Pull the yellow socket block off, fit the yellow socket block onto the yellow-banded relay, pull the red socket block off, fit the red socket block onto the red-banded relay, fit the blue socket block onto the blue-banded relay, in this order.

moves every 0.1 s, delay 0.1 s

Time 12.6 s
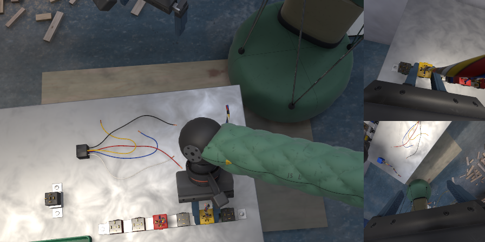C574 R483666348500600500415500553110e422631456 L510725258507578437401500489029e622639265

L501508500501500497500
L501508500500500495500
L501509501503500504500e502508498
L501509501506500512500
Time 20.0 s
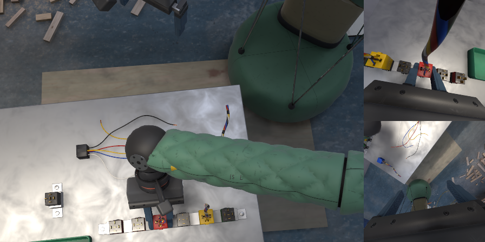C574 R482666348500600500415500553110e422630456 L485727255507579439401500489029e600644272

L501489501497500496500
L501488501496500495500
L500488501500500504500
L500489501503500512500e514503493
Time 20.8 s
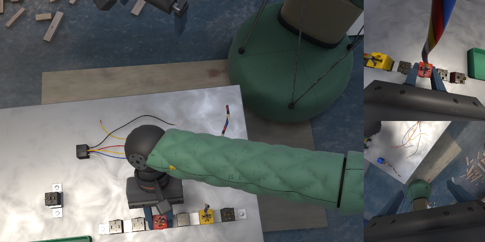C574 R482666348500600500415500553110e422630457 L485727255510577437401504489030e598643273

R504498500 L502489500500500503500e499502500
L502489500494500489500e473496513
L500489502497500498500e489499505
R500499502 L500489501503500511500e513505493
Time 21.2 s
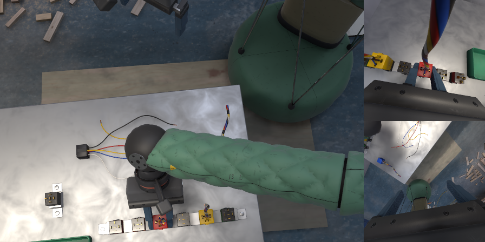C574 R483666348500600500415500553110e422630457 L485726255510577437401504489030e599642273

R504498500 L502489500500500503500
L502489500494500490500
R500499502 L500490501498500498500
L500493501504500511500
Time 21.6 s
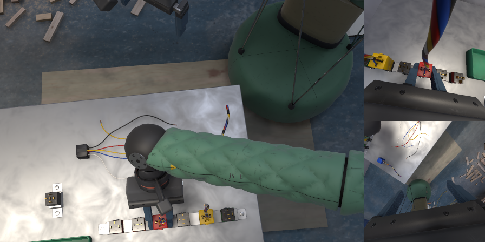C574 R483666348500600500415500553110e422630457 L485725255510577437401504489029e599642273

L502500500501500503500e498506500
R503499498 L502501500496500490500e475499512
L499499502499500496500
R500499500 L500499502503500508500
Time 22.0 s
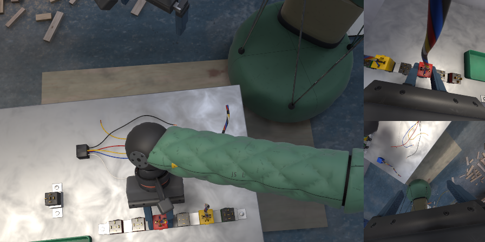C574 R483666348500600500415500553110e422630457 L485723255509577437401503489029e599641273

R502498500 L503498500501500504500
L503497500498500494500
L500497501498500495500
R500499501 L500499501500500501500
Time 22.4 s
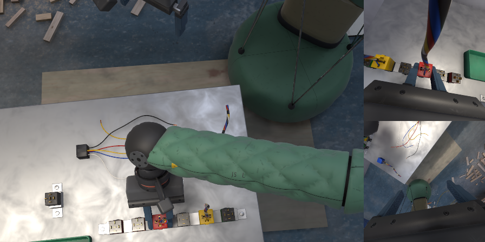C574 R483666348500600500415500553110e422630456 L485723255508577437401502489029e600641272

L502499500501500503500
hold
hold
R502499501
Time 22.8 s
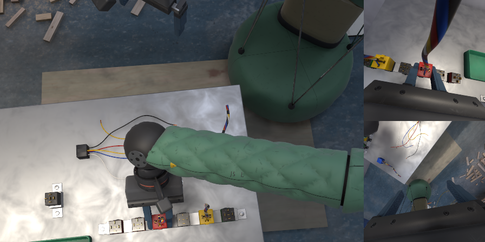C574 R482666348500600500415500553110e422630456 L485723255507578438401500489029e601642272

hold
hold
hold
L502499500
hold
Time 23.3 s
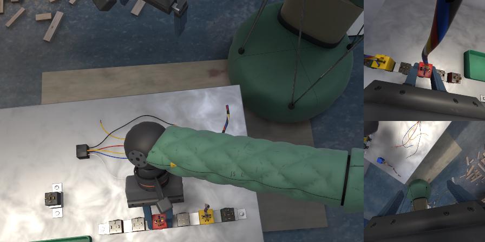C574 R482666348500600500415500553110e422631456 L485723255507578438401500489029e601642272

hold
L501498500
hold
L499495500
L494488500e490498505
L483484499e482499509
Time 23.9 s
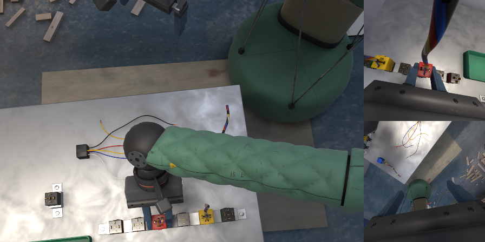C574 R482666348500600500415500553110e422631456 L484722255507578438401500489029e601641272

L469485497e470503515
L460493496501500500500e461512519
L458501495e459518521
L465508496e464522519
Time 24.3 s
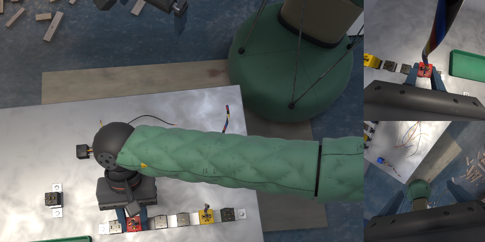C574 R482666348500600500415500553110e422630456 L470718254508579439401501488029e590641278

L476510498500501501500e472519515
L488509499
L497506500
R502498500 L501502500
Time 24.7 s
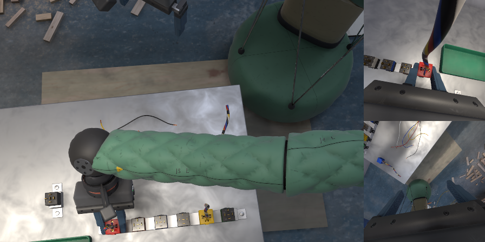C574 R482666348500600500415500553110e422630456 L460723252507579439401500489029e580646283

hold
L501499500
hold
hold
L502500501
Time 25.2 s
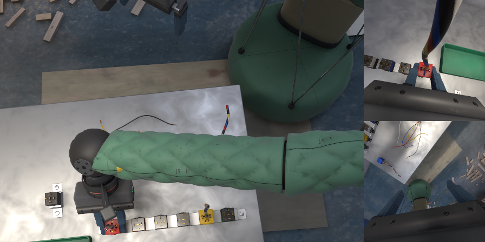C574 R482666348500600500415500553110e422630456 L460723252507579439401500489029e580647283

L502501501
L501502500
R501499501 L501502500
L501503501
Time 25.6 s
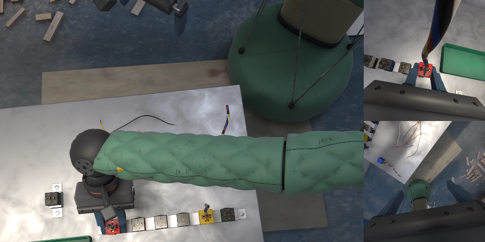C574 R482666348500600500415500553110e422630456 L460724252507579439401500489029e580648283

L502504501
hold
L501503500
hold
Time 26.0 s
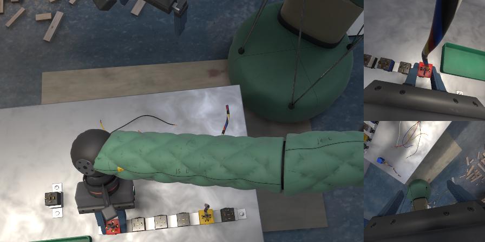C574 R482666348500600500415500553110e422630456 L460725253507578438401500489029e579649283

hold
L501507500
L501510501501500500500
L502510500500500496500
L502510500500500495500
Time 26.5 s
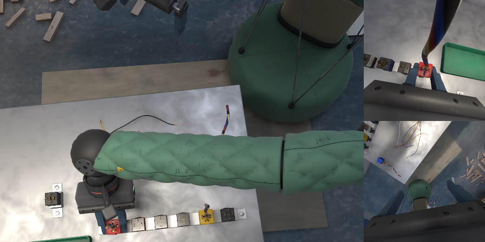C574 R482666348500600500415500553110e422630456 L460726253507578438401501489029e579649283

R501499500 L501511501503500504500
L501511501506500512500e514511489
L502511500503500501500e496509502
R501499500 L502510500497500488500e475509517
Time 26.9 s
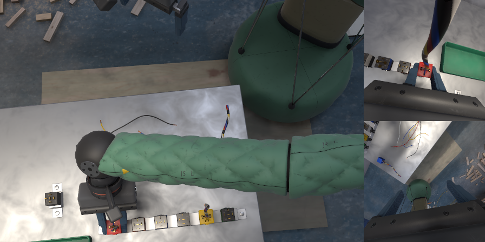C574 R483666348500600500415500553110e422630456 L460726253503580440401495489029e581650282

L500511501500500497500e491510506
R501499500 L500511501506501511500
L503510499503500503500
R502498499 L502510499497500490500
